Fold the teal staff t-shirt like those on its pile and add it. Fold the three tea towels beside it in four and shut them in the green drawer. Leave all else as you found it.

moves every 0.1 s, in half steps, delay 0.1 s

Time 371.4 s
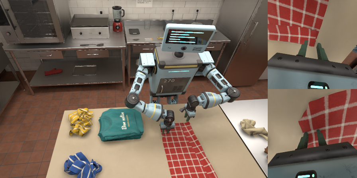C542 R570796444499600500599501511030e500717460 L617775465500600500489500599032e693714478

R500506500500500500494
R501506501
R504506501501500499494
R506506503
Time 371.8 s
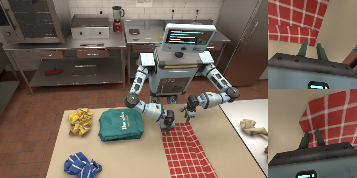C542 R570796444499600500599501510024e500717460 L617775465500600500489500599032e693714478

R504506501499500499497
R504506501
R506506503501500499494
R507506501
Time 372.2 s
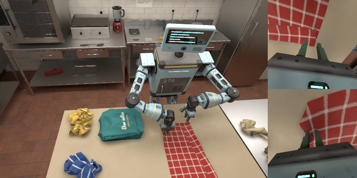C542 R571796444500600500599500511018e501718460 L617775465500600500489500599032e693714478

hold
hold
R504508501500500500494
R507506501500500500494
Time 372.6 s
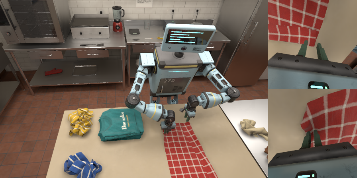C542 R572796444500600500599500510013e501718460 L617775465500600500489500599032e693714478

R509506503500500500495
hold
hold
hold
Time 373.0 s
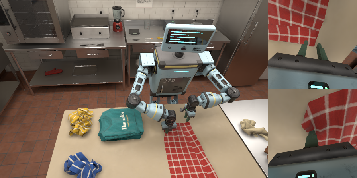C542 R573796444500600500599500511000e503718460 L617775464500600500489500599032e693714478

R500508500
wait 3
R500492503499500499500
R500480506496500499500
R500462508491500497500
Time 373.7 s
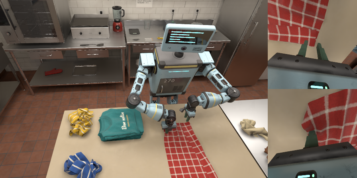C542 R573795445500600500599500511000e502718460 L617775464500600500489500599032e693714478

R500450511489500497500
R499444513489500497500
R498444514490500499500
R496446516490500499500e489470497
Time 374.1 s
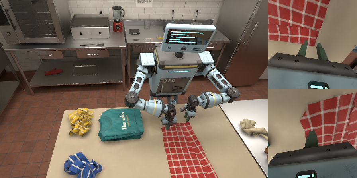C542 R573785447502600492599499511000e499714460 L617775464500600500489500599032e693714478

R498446517490500499500e489468497
R495448520490500499500
R495450520490500499500
R493460516492500500500
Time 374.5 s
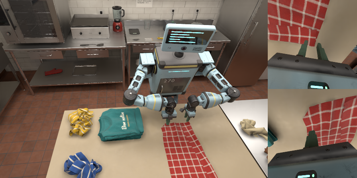C542 R573773451503599484599499511000e496707460 L617775464500600500489500599032e693714478

R496472510494500500500
R499486504
R500496503
hold
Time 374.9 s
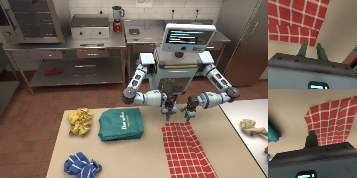C542 R572766453503598479599500511000e495705460 L617775464500600500489500599032e693714478

hold
R500512494504500501510
R500524489507500501524
R500538483513500501500
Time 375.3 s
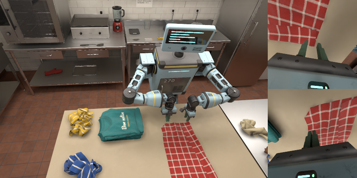C542 R572768452502598482599500511011e495705460 L617775464500600500489500599032e693714478

R501548479517500502523
R502552477517500502500
R502548477517500502510e514516497
R500538483514500502500e514510497
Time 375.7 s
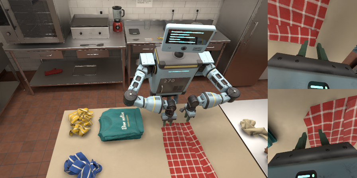C542 R572778448501600494599500511047e497710460 L617775464500600500489500599032e693714478

R501526487510500501500
R501514496
hold
R500500500
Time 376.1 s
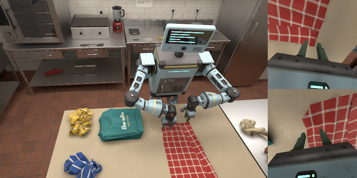C542 R572783446500600500599500511048e499712459 L617775464500600500489500599032e693714478

hold
R499504499
R500518497
R500532497
R500538497
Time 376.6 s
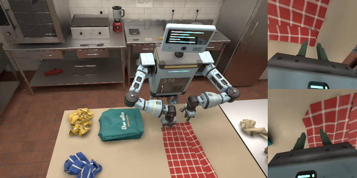C542 R572784445500600500599500511048e499713460 L617775464500600500489500599032e693714478

R498536496
R499522499
R499508499
hold
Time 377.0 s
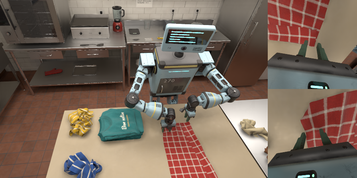C542 R572791445500600500599500511048e500716460 L617775464500600500489500599032e693714478

hold
hold
R501504501
R501510501
R501512501
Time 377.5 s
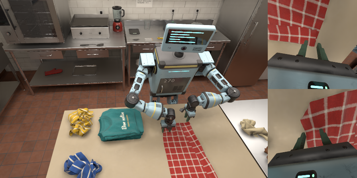C542 R572792445500600500599500511048e500717460 L617775464500600500489500599032e693714478

R500512500
R500510500
R501510501
R501512501
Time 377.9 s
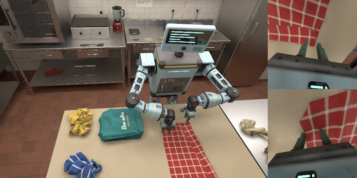C542 R572795445500600500599500511048e501718461 L617775464500600500489500599032e693714478

R500512500
R500500500
hold
hold
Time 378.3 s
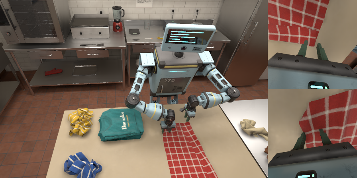C542 R572795445500600500599500511048e501719461 L617775465500600500489500599032e693714478

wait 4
R500504500
hold
R499506499
hold
R500508500
hold
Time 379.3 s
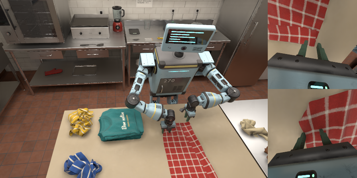C542 R572796445500600500599500511048e501719461 L617775465500600500489500599032e693714478

R500506500
R500506500500500500492
hold
R503506500501500499490
R504506501501500499497
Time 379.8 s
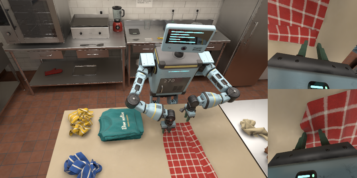C542 R572796445499600500599501511041e501719461 L617775465500600500489500599032e693714478

R506506503500500500497
R506506503
R506506503501500499494
R504506501
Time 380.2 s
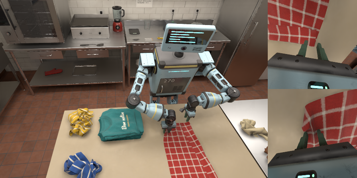C542 R573796445499600500599501511032e502719460 L617775464500600500489500599032e693714478

R504508501500500500495
R507506501
R507506504500500500495
R506506503
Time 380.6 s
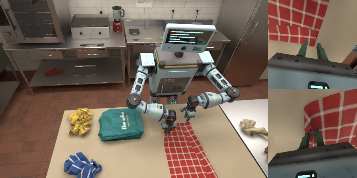C542 R574796445499600500599501510022e503719460 L617775465500600500489500599032e693714478

R506508503501500499495
R506506503
R506506503500500500494
R509508503500500500494
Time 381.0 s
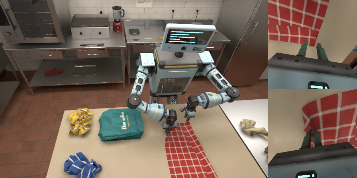C542 R575796445500600500599500510013e504719460 L617775465500600500489500599032e693714478

R509508503
R507506501
hold
hold
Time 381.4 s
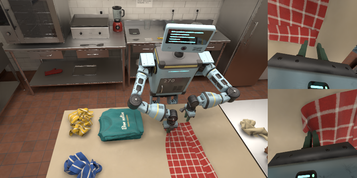C542 R577796445499600500599501510005e506720459 L617775465500600500489500599032e693714478

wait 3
R501508501
hold
hold
R500492503499500499500
R499480504494498497500
R497462506491498497495
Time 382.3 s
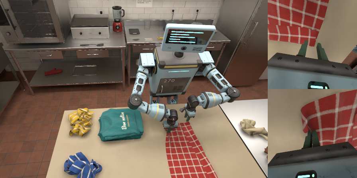C542 R577795446500600500599500510004e505720459 L617775464500600500489500599032e693714478

R497450509489500497500
R497444511489500497500
R496444513490500499500
R495446514490500499500e486468498
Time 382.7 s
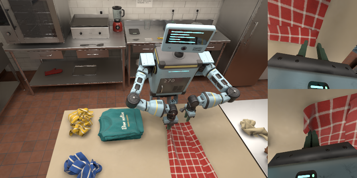C542 R577785448501600492599499511002e501715459 L617775464500600500489500599032e693714478

R495446517490500499500
R493446519490500499500
R492452520490500499500
R493460516493500499500
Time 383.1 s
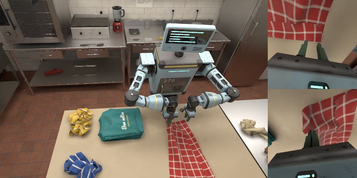C542 R575773451502599484599499511002e498709459 L617775464500600500489500599032e693714478

R495472511494500500500
R497486506
hold
R500500500
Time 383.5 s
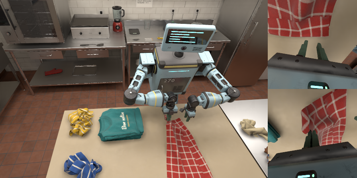C542 R574766454503598479599500511002e497706459 L617775464500600500489500599032e693714478

R500500500
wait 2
R492502500
R480504503500502503500
R468508502503502506500
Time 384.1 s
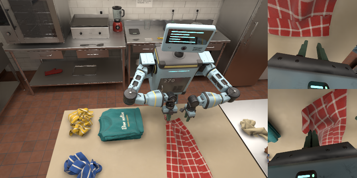C542 R573766454502598479599500511002e497706459 L617775464500600500489500599032e693714478

R460512501503502508500
R458516501504502510500e478496509
R459520502504502510500e485496507
R465526499505502513500
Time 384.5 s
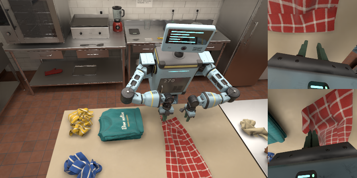C542 R564769454496598482599506510002e492706461 L617775464500600500489500599032e693714478

R473530499503502514500
R486536498505502513500
R496542496506502511500
R500542492504502510500
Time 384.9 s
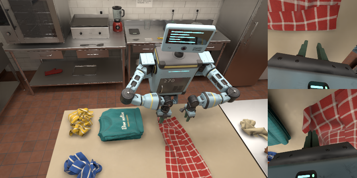C542 R559776454486598486598515509002e492708462 L617775464500600500489500599032e693714478

R503538489504502507500
R511532486506500503500
R519526480508500500500
R529518478508500497500
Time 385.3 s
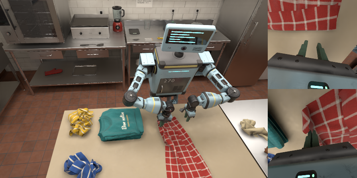C542 R561784451482598491598519509002e496712461 L617775464500600500489500599032e693714478

R535510481508500494500
R536508482508498494500
R538510481508498494500
R538514481505500489500e520506497
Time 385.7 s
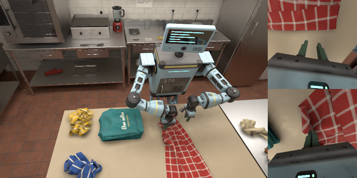C542 R568787447486599497598514510002e502714459 L617775464500600500489500599032e693714478

R538516481502500480500e506508500
R531514485502500480500
R520510491502500486500
R511502494500500492500
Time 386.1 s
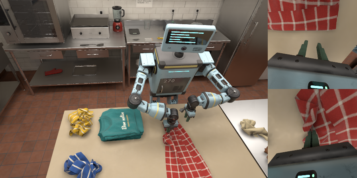C542 R576790443498600500599502510002e505717459 L617775464500600500489500599032e693714478

hold
hold
hold
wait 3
R492494500
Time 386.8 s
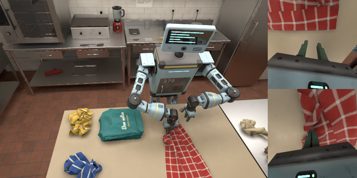C542 R577790443500600500599500510002e504717459 L617775464500600500489500599032e693714478

R480486501
R467480499
R458478501501500501500
R452482501
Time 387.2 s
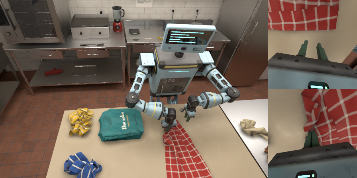C542 R571787443500600500599500510002e500716460 L617775464500600500489500599032e693714478

R451490503
R449498504
R449504504
R449510504
